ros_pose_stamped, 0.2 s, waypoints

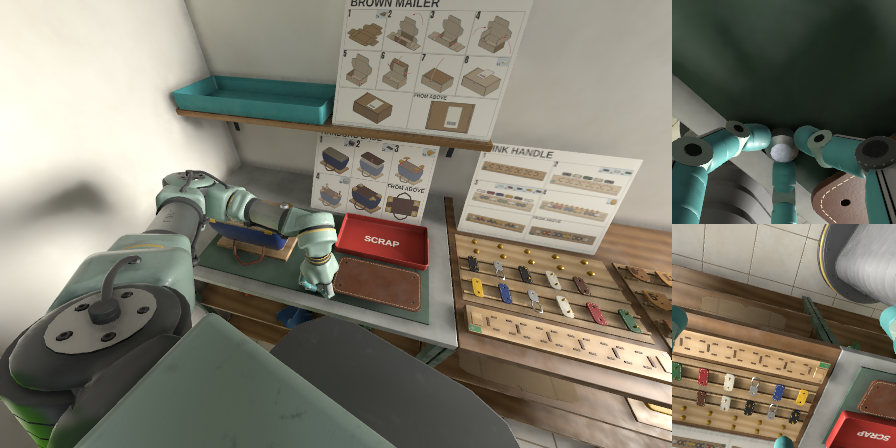R 330 -348 1117, 0 0 -100, 0 100 0, 142, tips 0 -82 147, 71 41 147, -71 41 147. L 338 232 823, 0 0 -100, 100 6 0, 20, tips 0 17 146, 17 -10 146, -15 -9 146. Base. Camera 94 40 1404, 59 35 -72, 50 -86 0
right_pose: {position: {x: 0.3299, y: -0.3484, z: 1.1169}, orientation: {x: 0.000, y: 1.000, z: 0.000, w: 0.001}}
right_gripper: {position: 0.1421}
right_thumb: {thumb_x: 0.0000, thumb_y: -0.0818, thumb_z: 0.1467}
right_index: {index_x: 0.0707, index_y: 0.0408, index_z: 0.1467}
right_middle: {middle_x: -0.0707, middle_y: 0.0408, middle_z: 0.1467}
left_pose: {position: {x: 0.3381, y: 0.2321, z: 0.8226}, orientation: {x: -0.687, y: -0.727, z: 0.001, w: 0.003}}
left_gripper: {position: 0.0199}
left_thumb: {thumb_x: 0.0000, thumb_y: 0.0172, thumb_z: 0.1458}
left_index: {index_x: 0.0169, index_y: -0.0098, index_z: 0.1460}
left_middle: {middle_x: -0.0149, middle_y: -0.0085, middle_z: 0.1463}
base: {forward: 0.0000, left: 0.0000, turn_left: 0.000}

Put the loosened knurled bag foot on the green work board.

right_pose: {position: {x: 0.3298, y: -0.3482, z: 1.1170}, orientation: {x: 0.000, y: 1.000, z: -0.001, w: 0.001}}
left_pose: {position: {x: 0.3382, y: 0.2322, z: 0.8224}, orientation: {x: -0.687, y: -0.727, z: 0.000, w: 0.003}}
left_gripper: {position: 0.0230}
left_thumb: {thumb_x: 0.0000, thumb_y: 0.0190, thumb_z: 0.1459}
left_index: {index_x: 0.0187, index_y: -0.0113, index_z: 0.1461}
left_middle: {middle_x: -0.0167, middle_y: -0.0101, middle_z: 0.1465}
base: {forward: 0.0000, left: -0.0001, turn_left: 0.000}
